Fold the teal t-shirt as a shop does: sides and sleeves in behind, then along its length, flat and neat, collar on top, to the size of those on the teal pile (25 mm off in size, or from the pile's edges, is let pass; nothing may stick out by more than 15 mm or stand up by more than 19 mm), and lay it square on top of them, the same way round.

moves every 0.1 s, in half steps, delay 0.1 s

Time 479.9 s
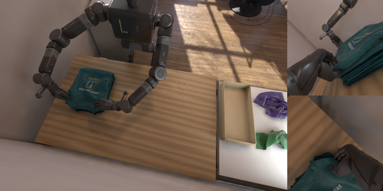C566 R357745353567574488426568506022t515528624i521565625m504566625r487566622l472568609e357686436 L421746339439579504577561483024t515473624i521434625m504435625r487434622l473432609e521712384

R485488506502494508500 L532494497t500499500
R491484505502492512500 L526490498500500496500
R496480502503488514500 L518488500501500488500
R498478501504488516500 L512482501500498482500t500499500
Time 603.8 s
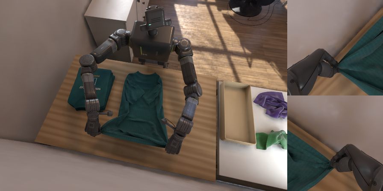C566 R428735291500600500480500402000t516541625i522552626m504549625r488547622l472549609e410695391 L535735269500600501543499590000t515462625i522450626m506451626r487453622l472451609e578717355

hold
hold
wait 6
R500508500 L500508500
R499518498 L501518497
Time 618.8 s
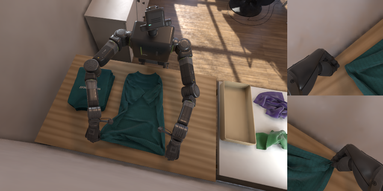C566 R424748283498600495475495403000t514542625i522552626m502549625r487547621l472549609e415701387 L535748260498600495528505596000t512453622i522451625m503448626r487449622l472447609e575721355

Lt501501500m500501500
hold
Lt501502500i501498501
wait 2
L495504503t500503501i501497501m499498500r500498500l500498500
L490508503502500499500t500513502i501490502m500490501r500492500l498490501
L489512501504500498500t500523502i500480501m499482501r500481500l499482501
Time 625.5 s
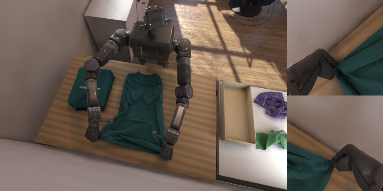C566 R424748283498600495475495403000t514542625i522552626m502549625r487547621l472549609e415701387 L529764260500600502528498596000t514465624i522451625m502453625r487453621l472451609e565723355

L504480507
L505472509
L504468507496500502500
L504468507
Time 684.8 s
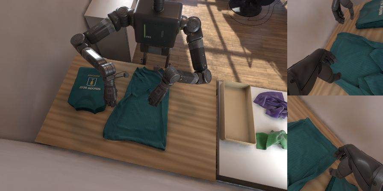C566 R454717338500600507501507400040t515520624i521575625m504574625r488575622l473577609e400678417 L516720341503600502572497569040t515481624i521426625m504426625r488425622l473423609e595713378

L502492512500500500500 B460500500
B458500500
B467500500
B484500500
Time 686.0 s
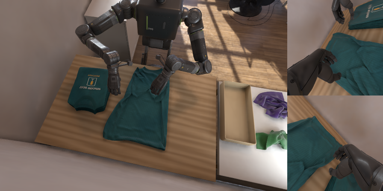C566 R457717358500600507501507400040t515520624i521575625m504574625r488575622l473577609e403678436 L519720361503600502572497569040t515481624i521426625m504426625r488425622l473423609e598713397

hold
R504500512500498500500 L506502506
R509504525500496500500 L509504513500498500500
R511506533500496500500 L513506516
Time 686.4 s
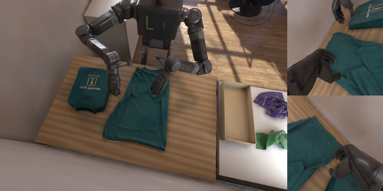C566 R458718358500600507502507400040t515520624i521575625m504574625r488575622l473577609e403678436 L520720360503600503572496569040t515481624i521426625m504426625r488425622l473423609e599713397

R512508536500494500500 L513508516500498500500
R513512541500492500500 L514512518500498500500
R514514543500492500500 L517512518500496500500
R514512544500492500500 L517512518
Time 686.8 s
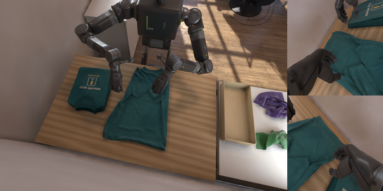C566 R460720365499600507506507400040t515520624i521575625m504574625r488575622l473577609e401679440 L522723363503600503571496570040t515481624i521426625m504426625r488425622l473423609e602715399

R514512544500492500500 L517512518500498500500
R514510540500494500500 L517512518500498500500
R512510536500494500500 L514510518500496500500
R511510533502494499500 L512508514
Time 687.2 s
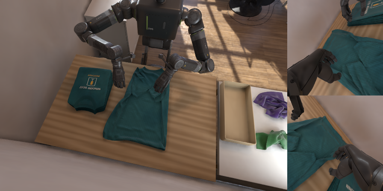C566 R463723375499600507512507401040t515520624i521575625m504574625r488575622l473577609e398681445 L526726367503600503569496572040t515481624i521426625m504426625r488425622l473423609e606717403

R510508527502496499500 L510508511
R506502515500498500500 L506504506
L502500504
hold
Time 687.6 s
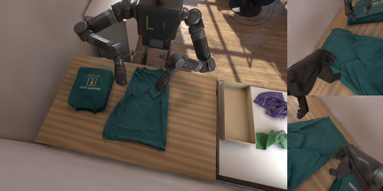C566 R464725379499600507515507401040t515520624i521575625m504574625r488575622l473577609e397682446 L527728369503600503569496572040t515481624i521426625m504426625r488425622l473423609e608718404

hold
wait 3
L499498503
hold
hold
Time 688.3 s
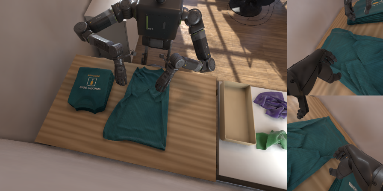C566 R464725379499600507515507401040t515520624i521575625m504574625r488575622l473577609e397682446 L527728369503600503569496572040t515481624i521426625m504426625r488425622l473423609e608718404

hold
R500500504500498500500 L495506503498502501500t500499500i500501500m500501500r500504500l500504500
R498502505 L487516505498504501500t501491499i500504500m500502500
R498502508500496500500 L480524506500506500500t500498500i500502500r500502500l500502500
R496502509498496501500 L476528506499506503500t500495499i500503500r500501500l500501500
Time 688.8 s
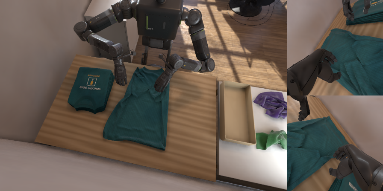C566 R464725380499600507516507402040t515520624i521575625m504574625r488575622l473577609e397682447 L525730370502600502570497571034t515477624i521428625m504427625r488429622l473426609e607719405

R496504509497496499500 L475532504499508503500t501485496i500508498m500505499l500501500
R496506509497494499500 L476536506498508501500t500499500i500501500m500501500
R497504511498494501500 L474540507498510501500t500493499i500504500m500503500
R495504512500494500500 L476542506499510503500t499509502i500497501m500499501
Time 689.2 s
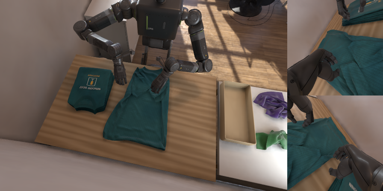C566 R463727381499600505520506402040t515520624i521575625m504574625r488575622l473577609e395682450 L519738370502600501574498567024t516470623i521432625m504430625r488429622l473427609e605722407

R494506510499494498500 L478544505499510503500
R496506509497494499500 L480542504496508502500
R497504511498494501500 L484542504498508501500
R497504511500496500500 L487542505498506501500i500499500
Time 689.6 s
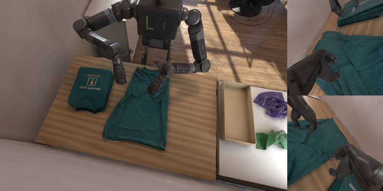C566 R462728383499600504524504403040t515520624i521575625m504574625r488575622l473577609e394682453 L514748371501600500579499561031t515476624i521430625m504430625r488429622l473427609e603726409

R496504509500496500500 L490538503
R498504508498496501500 L491536505
R497502506497496499500 L495530503
R498502505 L496524505
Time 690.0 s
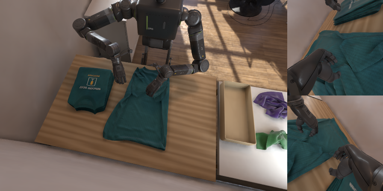C566 R461730385499600504527504404040t515520624i521575625m504574625r488575622l473577609e393683455 L512756372500600500580500560032t515477624i521430625m504429625r488429622l473427609e602729412

R500500504500498500500 L498514501
hold
L501498502
hold
L501498502
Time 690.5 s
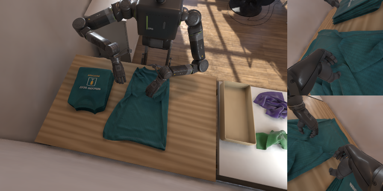C566 R460730385499600503529504404040t515520624i521575625m504574625r488575622l473577609e392683457 L511759372500600500580500560032t515477624i521430625m504429625r488429622l473427609e602730414

L503504501
L503508501
L503512501
L501514502
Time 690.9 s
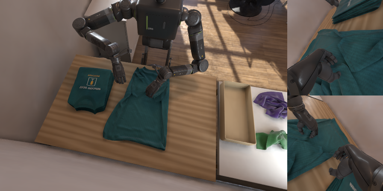C566 R460730385499600503529504404040t515520624i521575625m504574625r488575622l473577609e392683457 L511760372500600500580500560032t515477624i521430625m504429625r488429622l473427609e602731414

L501514502
L500512500
L502506499
hold
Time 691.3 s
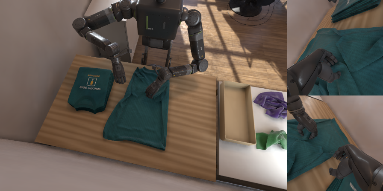C566 R460730385499600503529504404040t515520624i521575625m504574625r488575622l473577609e392683457 L511763372500600500580500560032t515477624i521430625m504429625r488429622l473427609e602732415

hold
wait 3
Lt500496500i500504500m500505500r500505500l500505500
L504498503
Lt500496500i500504500m500506500r500505500l500505500
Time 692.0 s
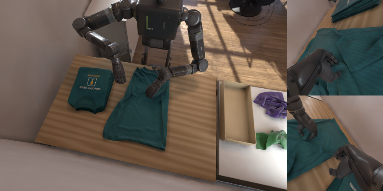C566 R460730385499600503529504404040t515520624i521575625m504574625r488575622l473577609e392683457 L511763372500600500580500560029t515475624i521431625m504432626r488432622l472430609e602732415

L504500503t500496500i500504500m500506500r500505500l500505500
L504500503i500504500m500506500r500505500l500505500
L505500504t500496500i500505500m500506500r500505500l500505500
Lt500496500i500505500m500506500r500505500l500505500
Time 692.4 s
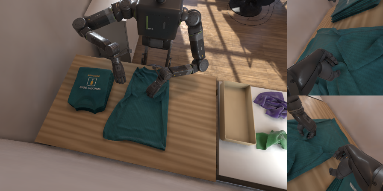C566 R460730385499600503529504404040t515520624i521575625m504574625r488575622l473577609e392683457 L512763372500600500580500560019t515471624i521437625m504439626r488438622l472436609e602732416

L504500503t500496500i500505500m500506500r500505500l500505500
L505498502t500496500i500505500m500506499r500505500l500505500
L506498503t500495500i500505500m500506499r500505500l500505500
Lt500495500i500505500m500506500r500505500l500505500
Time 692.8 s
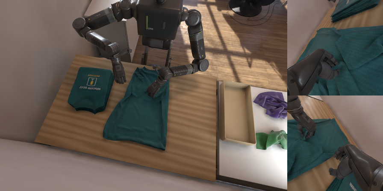C566 R460730385499600503529504404040t515520624i521575625m504574625r488575622l473577609e392683457 L513763373500600500580500560008t515467624i521443625m504447625r488444622l472442609e603732416

L504500503t500495500i500505500m500505500r500506500l500505500
L504500503t500494500i500506500m500505500r500506500l500505500
L504500503t500493499i500506499r500505500l501505500
Lt500492499i500507498
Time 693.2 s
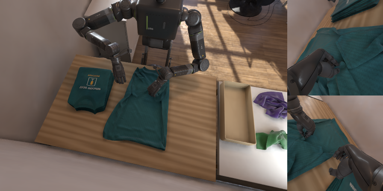C566 R460730385499600503529504404040t515520624i521575625m504574625r488575622l473577609e392683457 L513763373500600500580500560000t515464625i521447626m504451627r488452622l472449609e604732416

Lt501488497i499507498m501504498
Lt502475490i498514494m501508495l500501500
Lt504463481i497522490m501512493
Lt505460479i498524489
hold
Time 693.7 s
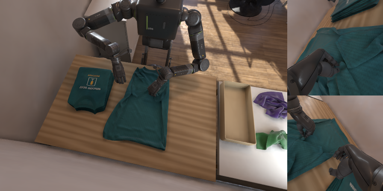C566 R460730385499600503529504404040t515520624i521575625m504574625r488575622l473577609e392683457 L513763373500600500580500560000t515463625i520447626m505451626r488453622l473451609e604732416

Li497523489
hold
hold
L504486503
L508470502
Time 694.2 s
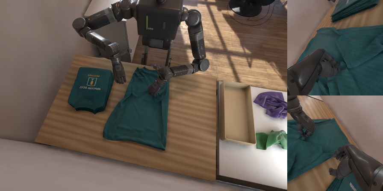C566 R460730385499600503529504404040t515520624i521575625m504574625r488575622l473577609e392683457 L514763373500600500580500560000t516462625i522448626m509451627r488453622l473451609e604731416

L512460501
L514454501
L517450502
L522448502500498500500
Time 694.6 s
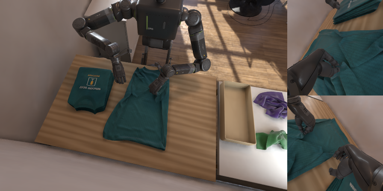C566 R460730385499600503529504404040t515520624i521575625m504574625r488575622l473577609e392683457 L516754374500600500580500560000t516462625i522448626m508450627r488453622l473451609e606729414

L527448504500496500500
L531448504500494500500
L535452506502492499500
L538454507501492502500
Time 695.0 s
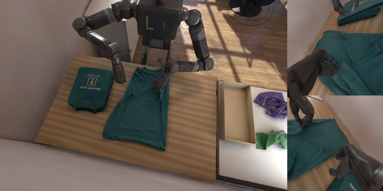C566 R460730385499600503529504404040t515520624i521575625m504574625r488575622l473577609e392683457 L523743374500600500577500564000t516462625i522448626m508450627r488453622l472451609e610725412

L540458506500494500500
L538464507500494500500
L533470507500494500500
L528478506
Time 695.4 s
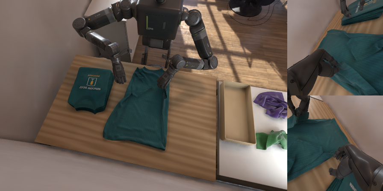C566 R460730385499600503529504404040t515520624i521575625m504574625r488575622l473577609e392683457 L530735376500600500574501567000t516462625i522448626m508450627r488453622l472451609e616721413

L515486503
L505494502
hold
hold
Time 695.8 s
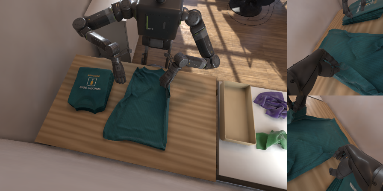C566 R460730385499600504529504404040t515520624i521575625m504574625r488575622l473577609e392683457 L532734376500600500574500567000t516462625i522448626m508450627r488453622l472451609e618720413

hold
hold
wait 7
R512500501500496500500t500502500i500499500m500499500r500497500l500498500 L513492502500496500500
R523504501500494500500t500504500i500496500m500496500r500496500l500496500 L524486503500494500500
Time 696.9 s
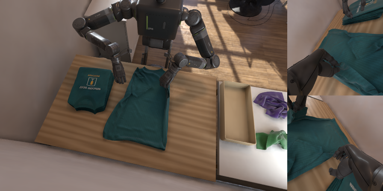C566 R461730385499600503529504404040t515520624i521575625m504574625r488574622l473577609e392683457 L532734376500600500574500568000t516462625i522448626m508450627r488453622l473451609e618720413

R530506502497492499500 L530482502500494500500
R535508502497492499500t500507499m500499500 L535480502500494500500
R538510503499490498500t500500501m500499500 L538480503500492500500
R539510502497488499500t500505499i500497500m500499500 L540482504500490500500
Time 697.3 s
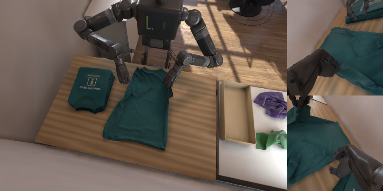C566 R467732385499600502535503406031t515525624i521571625m504571625r488571622l472573609e394684453 L539730376500600500570500571000t516462625i522448626m508450627r488453622l472451609e622718414

R541512501497488499500t501512497i500493499m500496499 L545484503500490500500
R544516502497486499500t500498500i500500501m500500501 L548486502502490499500
R545518499497486499500i500502500 L548488502500490500500
R545520499499486498500m500502501 L548492502500490500500
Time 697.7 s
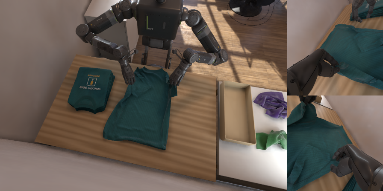C566 R478736385500600500545500411028t515527624i521569625m504570625r488571622l472573609e398689447 L550727377500600500564500577000t516462625i522448626m508450627r488453622l472451609e632713420

R543522500500490500500 L550496501499488498500
R542524498498492501500i500501500 L549500499500488500500
R544526497500492500500 L549506499500488500500
R542528498500492500500 L548512497500488500500
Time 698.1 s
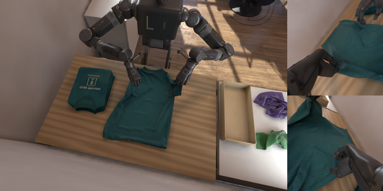C566 R486741385500600500551500414032t515523624i521570625m504571626r488571622l472573609e402692442 L560727376499600500558500582000t516462625i522448626m508451627r488453622l472451609e639708426

R538528498499492498500 L546516498500488500500
R536530499499492498500 L544520497502488499500
R532528497500494500500 L539522497499490498500
R530528498500494500500 L537524496499490498500
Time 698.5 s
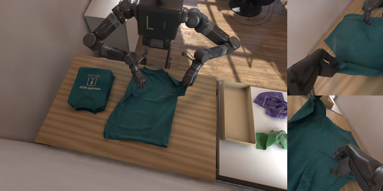C566 R494747384500600500556500417032t515523624i521570625m504571626r488571622l472573609e407697437 L570731375500600500550500586000t516462625i522448626m508451627r488453622l472451609e647702435

R528526497 L535524497500490500500
R524524499500496500500 L530524498500492500500
R519522497498494501500 L526524498500494500500
R515518499 L521520498500494500500
